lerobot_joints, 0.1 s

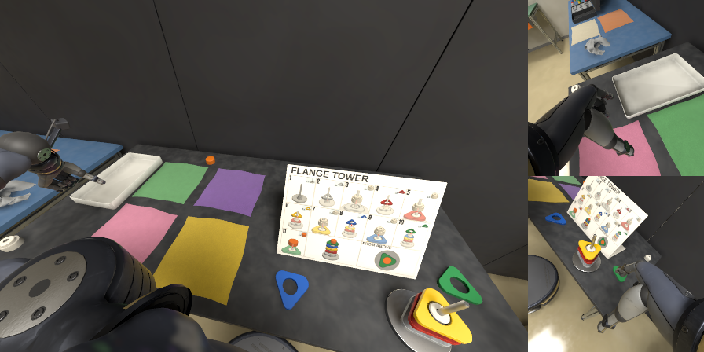R joints 50 110 -55 102 137 -68 -54, 350 -475 223, -12 12 -99, 71 70 -1, 96, tips 16 -12 123, 24 106 124, 7 106 125, -10 41 66, -22 39 59. L joints 90 128 -89 99 63 -71 96, 194 763 182, 39 -1 -92, 36 -92 16, 72, tips 15 12 123, 15 -106 124, 6 -44 74, -10 -40 66, -21 -39 59. Torso joints 690. Base. Head 30 42. Camera 123 42 588, 64 37 -67, 50 -87 0
{"right_j1.pos": 49.8, "right_j2.pos": 109.9, "right_j3.pos": -55.1, "right_j4.pos": 102.5, "right_j5.pos": 137.2, "right_j6.pos": -67.9, "right_j7.pos": -54.0, "right_grip.pos": 100, "right_thumb_x.pos": 15.5, "right_thumb_y.pos": -12.5, "right_thumb_z.pos": 123.0, "right_index_x.pos": 23.5, "right_index_y.pos": 105.9, "right_index_z.pos": 124.2, "right_middle_x.pos": 6.6, "right_middle_y.pos": 106.4, "right_middle_z.pos": 125.4, "right_ring_x.pos": -9.7, "right_ring_y.pos": 40.6, "right_ring_z.pos": 66.1, "right_little_x.pos": -21.7, "right_little_y.pos": 39.4, "right_little_z.pos": 59.4, "left_j1.pos": 90.1, "left_j2.pos": 128.2, "left_j3.pos": -89.4, "left_j4.pos": 99.4, "left_j5.pos": 62.8, "left_j6.pos": -70.5, "left_j7.pos": 95.6, "left_grip.pos": 75, "left_thumb_x.pos": 14.9, "left_thumb_y.pos": 12.0, "left_thumb_z.pos": 122.7, "left_index_x.pos": 15.0, "left_index_y.pos": -105.8, "left_index_z.pos": 123.6, "left_middle_x.pos": 6.3, "left_middle_y.pos": -43.8, "left_middle_z.pos": 74.2, "left_ring_x.pos": -9.6, "left_ring_y.pos": -40.4, "left_ring_z.pos": 65.7, "left_little_x.pos": -21.4, "left_little_y.pos": -39.4, "left_little_z.pos": 59.3, "t1.pos": 690.0, "forward.pos": 0.0, "left.pos": 0.0, "turn_left.pos": 0.0, "pan.pos": 30.0, "tilt.pos": 42.0}

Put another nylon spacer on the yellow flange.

{"right_j1.pos": 49.8, "right_j2.pos": 109.9, "right_j3.pos": -55.1, "right_j4.pos": 102.5, "right_j5.pos": 137.2, "right_j6.pos": -67.9, "right_j7.pos": -54.0, "right_grip.pos": 100, "right_thumb_x.pos": 15.8, "right_thumb_y.pos": -12.7, "right_thumb_z.pos": 123.2, "right_index_x.pos": 23.5, "right_index_y.pos": 106.1, "right_index_z.pos": 124.5, "right_middle_x.pos": 6.7, "right_middle_y.pos": 106.9, "right_middle_z.pos": 124.7, "right_ring_x.pos": -9.8, "right_ring_y.pos": 40.4, "right_ring_z.pos": 65.9, "right_little_x.pos": -21.5, "right_little_y.pos": 39.4, "right_little_z.pos": 59.4, "left_j1.pos": 90.6, "left_j2.pos": 129.0, "left_j3.pos": -92.6, "left_j4.pos": 93.3, "left_j5.pos": 61.1, "left_j6.pos": -66.6, "left_j7.pos": 96.2, "left_grip.pos": 75, "left_thumb_x.pos": 15.0, "left_thumb_y.pos": 12.1, "left_thumb_z.pos": 122.7, "left_index_x.pos": 15.1, "left_index_y.pos": -106.6, "left_index_z.pos": 123.1, "left_middle_x.pos": 6.3, "left_middle_y.pos": -43.8, "left_middle_z.pos": 74.2, "left_ring_x.pos": -9.6, "left_ring_y.pos": -40.5, "left_ring_z.pos": 65.8, "left_little_x.pos": -21.3, "left_little_y.pos": -39.4, "left_little_z.pos": 59.3, "t1.pos": 690.0, "forward.pos": 0.0, "left.pos": 0.0, "turn_left.pos": 0.0, "pan.pos": 30.0, "tilt.pos": 42.0}
